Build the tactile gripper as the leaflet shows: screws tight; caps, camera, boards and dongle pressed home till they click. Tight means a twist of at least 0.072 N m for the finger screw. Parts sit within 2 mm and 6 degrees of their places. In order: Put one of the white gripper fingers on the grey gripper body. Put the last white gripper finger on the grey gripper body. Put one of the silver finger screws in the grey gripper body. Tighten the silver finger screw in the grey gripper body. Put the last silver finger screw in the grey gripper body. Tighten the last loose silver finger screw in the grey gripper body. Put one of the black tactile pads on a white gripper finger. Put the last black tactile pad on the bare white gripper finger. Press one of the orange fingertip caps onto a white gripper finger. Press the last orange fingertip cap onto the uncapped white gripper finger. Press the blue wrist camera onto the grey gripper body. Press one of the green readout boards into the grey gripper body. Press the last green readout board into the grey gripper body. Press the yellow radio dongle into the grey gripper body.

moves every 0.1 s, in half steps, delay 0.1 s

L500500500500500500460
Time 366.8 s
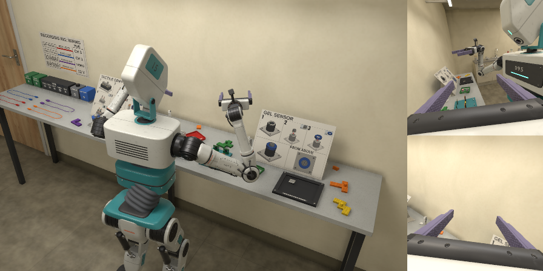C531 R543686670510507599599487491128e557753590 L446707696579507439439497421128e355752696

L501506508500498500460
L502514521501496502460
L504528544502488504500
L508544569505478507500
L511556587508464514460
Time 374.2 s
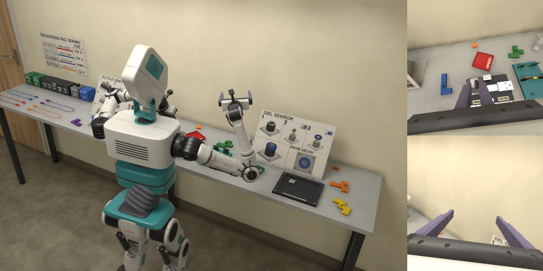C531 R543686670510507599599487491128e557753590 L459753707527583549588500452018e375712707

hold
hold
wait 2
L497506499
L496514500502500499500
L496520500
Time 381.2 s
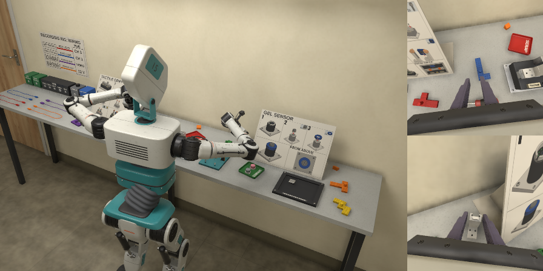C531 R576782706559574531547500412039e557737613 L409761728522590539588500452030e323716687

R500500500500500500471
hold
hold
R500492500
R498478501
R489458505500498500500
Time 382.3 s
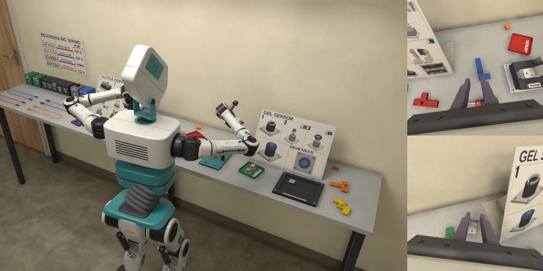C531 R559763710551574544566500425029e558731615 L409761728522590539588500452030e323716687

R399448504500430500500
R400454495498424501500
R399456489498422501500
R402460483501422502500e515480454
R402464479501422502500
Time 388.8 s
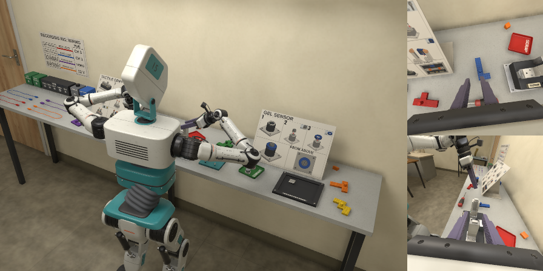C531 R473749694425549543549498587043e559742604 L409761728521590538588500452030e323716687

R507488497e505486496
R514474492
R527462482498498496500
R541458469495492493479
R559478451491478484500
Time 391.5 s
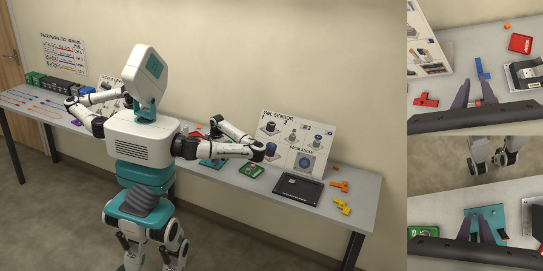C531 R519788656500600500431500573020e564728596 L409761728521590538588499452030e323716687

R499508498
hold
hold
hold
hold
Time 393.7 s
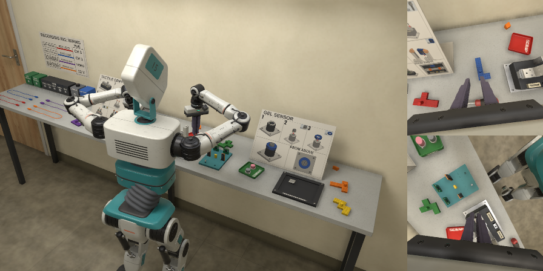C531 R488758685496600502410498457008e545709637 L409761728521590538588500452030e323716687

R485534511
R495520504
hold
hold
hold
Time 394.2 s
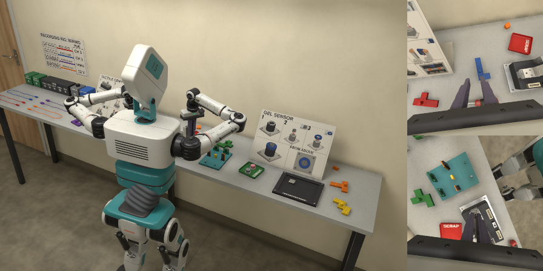C531 R485763688496600503411497455008e544712639 L410761728521590538588500452030e323716687

hold
R498504501
R496510500
R496516500
R500516500
R500514500
R500512500
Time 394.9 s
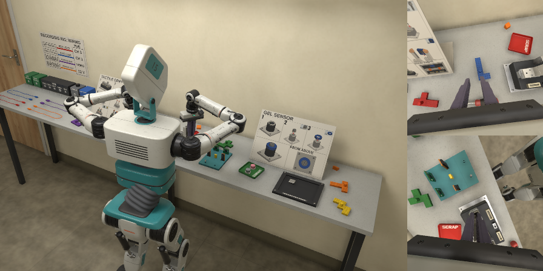C531 R484767688496600502411497455008e544713639 L409761728521590538588499452030e323716687

hold
hold
R500502500496546502500
R500502500494592502500
R500502500495608504500
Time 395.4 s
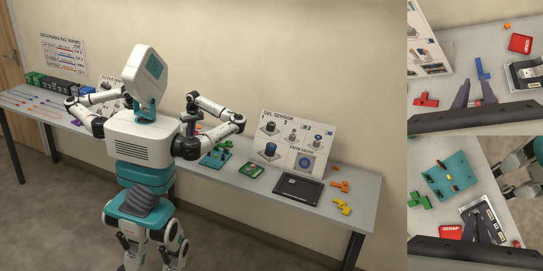C531 R484768688496600502403497476008e543714639 L409761728521590538588500452030e323716687

R502502499495610504500
R502502499494612502500
R502502499494614502500e501488497
R502502499494612502500
R504502498494612502500
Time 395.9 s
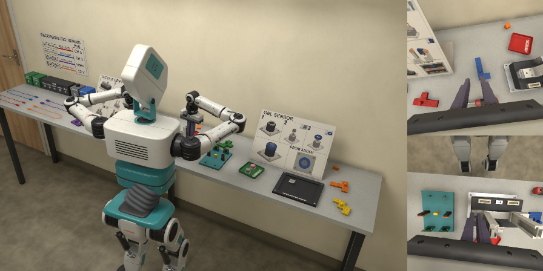C531 R484768688496600503430495571008e544712638 L409761728521590538588499452030e323716687

R504502498494612502500
R504502498494612502500
R504502498494612502500
R504502498494612502500
R503502497493612503500
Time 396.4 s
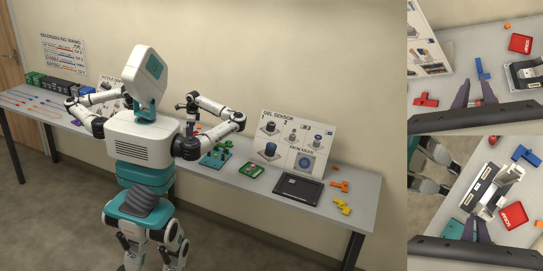C531 R484768688495600503526498596008e544711638 L409761728521590538588499452030e323716687

R505502496493612503500e499484498
R505502496493612503500
R503502497494612501500
R503502497492612501500
R502502495493612503500
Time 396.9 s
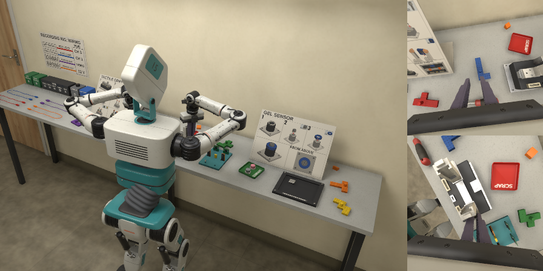C531 R484768688496600503597503526008e544708638 L409761728521590538588499452030e323716687

R502502495494612502500
R502502495494612502500
R502502495493612503500
R500502496493610503500
R500502496493610503500e497484499
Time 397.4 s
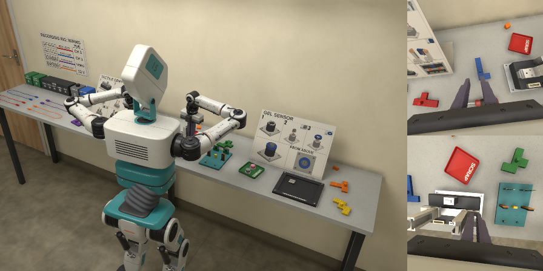C531 R484768688496600503571505430008e544706637 L409761728521590538588499452030e323716687

R500502496493612503500
R500502496493612503500
R500500496494604502500
R499500498496566502500
hold
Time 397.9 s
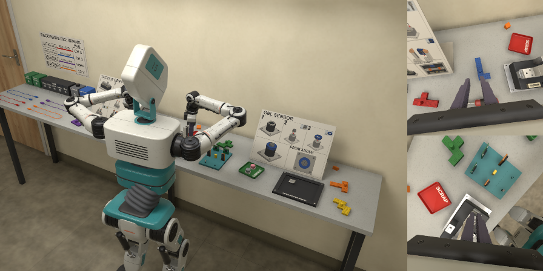C531 R484768688496600503482502402008e544703637 L410761728521590538588499452030e323716687

R499500498498504501500
hold
R499500498498500501514
R499500498498500501504
hold
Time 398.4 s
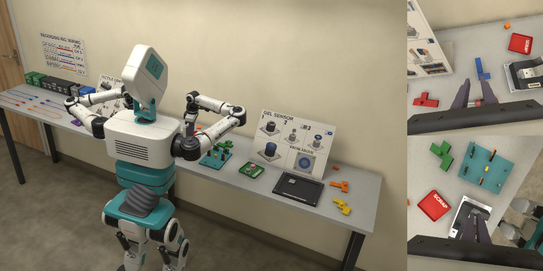C531 R484768688496600502477501403008e544703637 L410761728521590538588499452030e323716687

R499500498500500500500
hold
hold
R500500500500498500500
R501500502500488500500
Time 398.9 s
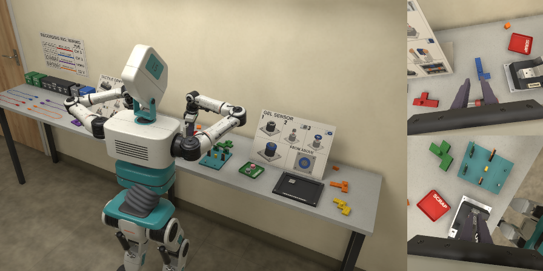C531 R484768688496600502478501403012e544703637 L410761728521590538588500452030e323716687

R499500503502470499500
R498500501504438498500
R500500500504408498500
R500500500504394498500
R500500500506392498500
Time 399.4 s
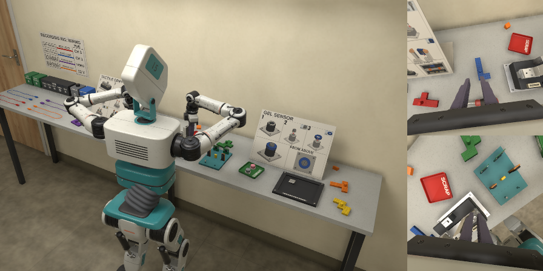C531 R484768688495600502541504409012e544705637 L410761728521590538588500452030e323716687

R500500500506392498500
R500500500505392496500
R500500500505392496500e497502503
R500500500506392498500
R500500500504392498500
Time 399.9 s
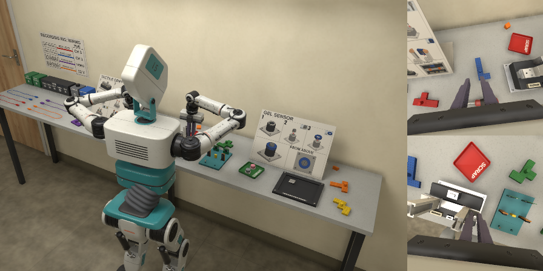C531 R484768688496600502599504487012e544707638 L409761728521590538588499452030e323716687

R500500500504392498500
R498500501506392498500
R500500500506392498500
R500500500506392498500
R500500500506394498500
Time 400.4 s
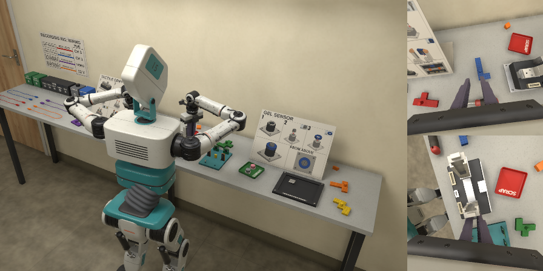C531 R484768688495600503563501577012e544710638 L410761728521590538588499452030e323716687

R500500500503394497500
R500500500503392497500e500498500
R500500500506392498500
R500500500506392498500
R500500500505392496500
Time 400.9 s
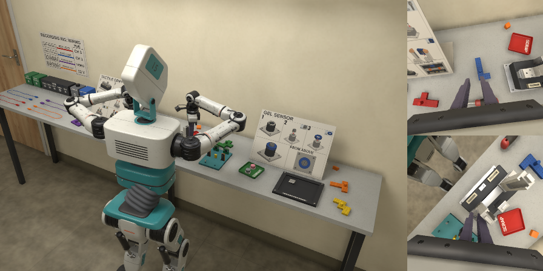C531 R484768688495600503468496595012e544711638 L409761728521590538588500452030e323716687

R500500500505392496500
R500500500504392498500
R500500500504392498500
R500500500505392496500
R500500500505392496500
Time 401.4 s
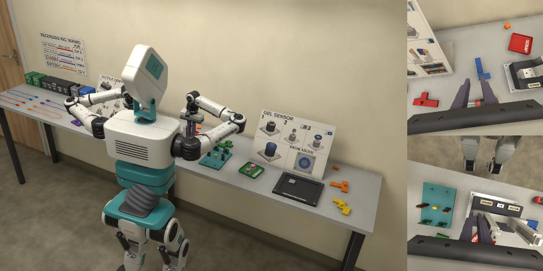C531 R484768688496600502403495523012e544713639 L410761728521590538588500452030e323716687

R500500500506392498500
R500500500504400498500
R500502500501438497500
R500500500502478499500
R500500500
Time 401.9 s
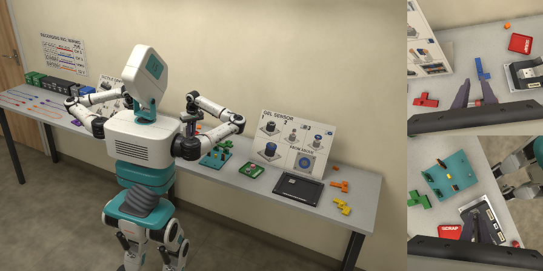C531 R484768688496600502410497456012e543715639 L409761728521590538588499452030e323716687

R500500500500500500488
hold
hold
hold
hold
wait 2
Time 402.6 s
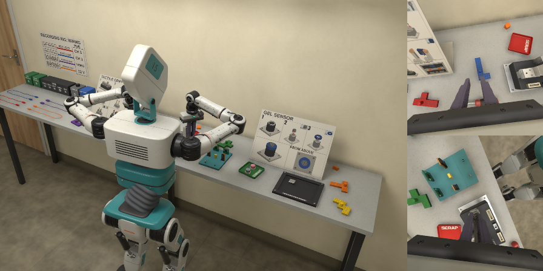C531 R484768688496600502410497456012e543715639 L410761728521590538588500452030e323716687

hold
R500500500500508500500
R500500500498546501500e503488497
R500500500496588502500
R500500500495608504500
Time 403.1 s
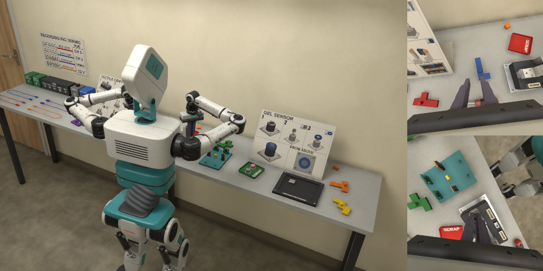C531 R484768688496600503402497478008e543713639 L410761728521590538588500452030e323716687

R500500500495610504500
R500500500495610504500
R500500500494612502500
R500500500494612502500
R500500500495610504500
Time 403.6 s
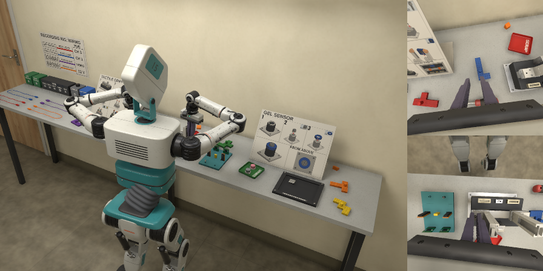C531 R484768688496600502432496573008e543712639 L409761728521590538588500452030e323716687

R500500500495610504500
R500500500494612502500
R500500500496612502500e501486497
R500500500496610502500
R500500500495610504500
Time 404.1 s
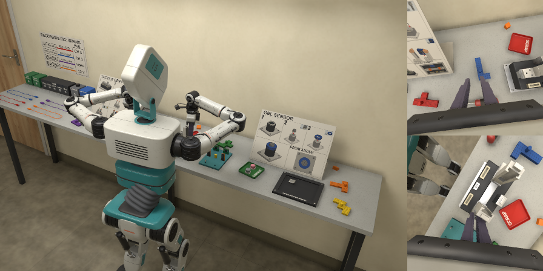C531 R484768688496600503529499596008e544710638 L409761728521590538588500452030e323716687

R500500500495612504500
R500500500494612502500
R500500500494610502500
R500500500494610502500
R500500500495612504500e502484495
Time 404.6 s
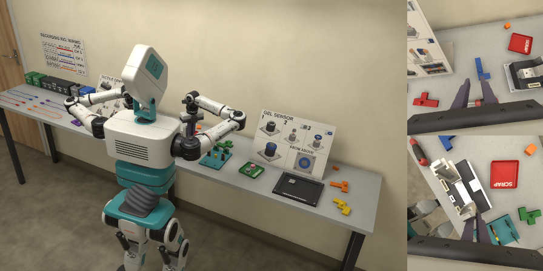C531 R484768688496600502597504523008e544709638 L409761728521590538588499452030e323716687

R500500500495612504500
R500498500496610502500
R500498500494610502500
R500498500494612502500
R500498500494612502500
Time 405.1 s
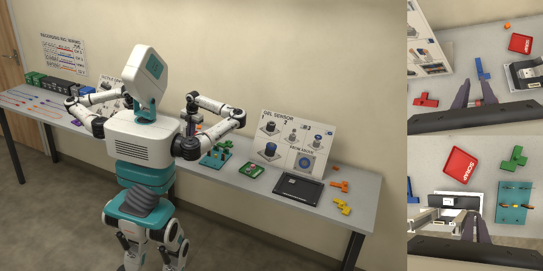C531 R484768688495600502569505427008e544705637 L409761728521590538588499452030e323716687

R500498500494610502500
R500498500494610502500
R500498500496604502500
R500498500498566501500
hold
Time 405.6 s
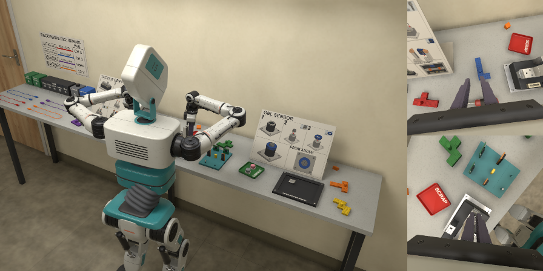C531 R484768688496600502478502402008e543703637 L410761728521590538588500452030e323716687

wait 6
R500496500500500500515
R500496500500500500504
hold
hold
hold
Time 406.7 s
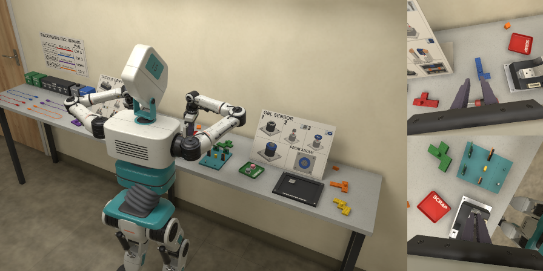C531 R484768688496600502474501403012e543703637 L410761728521590538588500452030e323716687

hold
R500502500500476500500
R500502500502432499500
R500502500504400498500e502506499
R501500497506390498500
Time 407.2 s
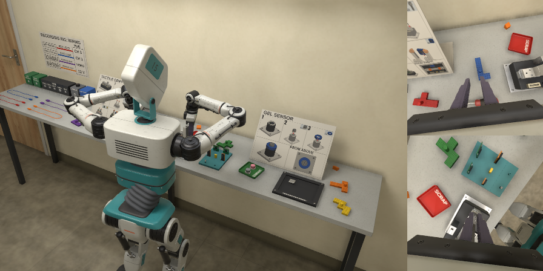C531 R484767688496600502507502400012e543704637 L410761728521590538588500452030e323716687

R501500497506390498500
R500500500506390498500
R498500501506388498500
R500500500505388496500
R500502500505388496500
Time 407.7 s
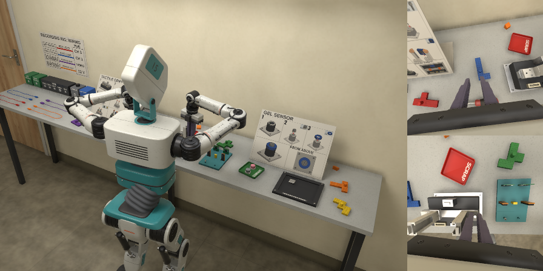C531 R484767688495600502590505456012e544707638 L410761728521590538588500452030e323716687

R500500500506390498500
R500500500504390498500
R500500500504388498500e500500500
R500500500506388498500
R500500500506390498500
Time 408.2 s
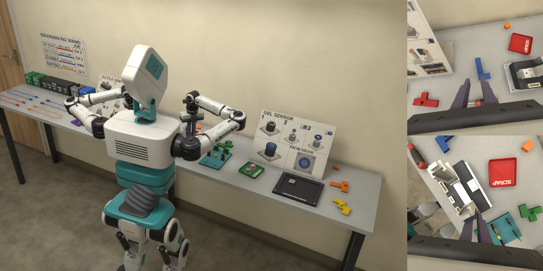C531 R484768688495600502583503556012e544709638 L410761728521590538588499452030e323716687

R500500500505390496500
R501500502505390496500
R500500500504388498500
R500500500504388498500
R500500500506390498500
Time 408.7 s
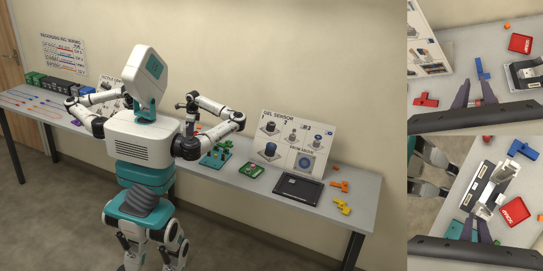C531 R484767688495600502493498600012e544711638 L409761728521590538588499452030e323716687

R500500500506390498500
R500500500505388496500
R500500500505388496500
R500500500506390498500
R500500500504390498500e500502500
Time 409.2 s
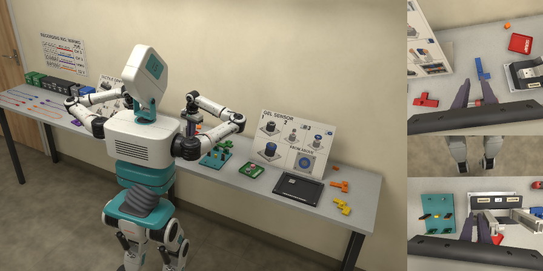C531 R484767688496600503410495544012e544714639 L409761728521590538588499452030e323716687

R500500500505390496500
R500500500505388496500
R500500500504414498500
R500500500502458499500 L500500500
hold
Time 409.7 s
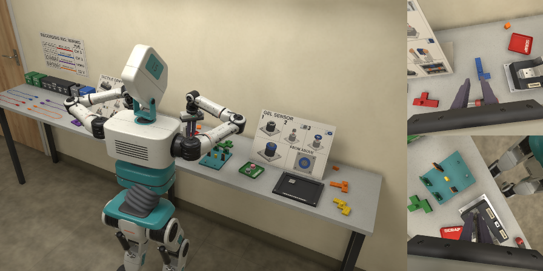C531 R484767688495600502410497457012e543715639 L409761728521590538588499452030e323716687

hold
R500500500500500500488
hold
hold
hold
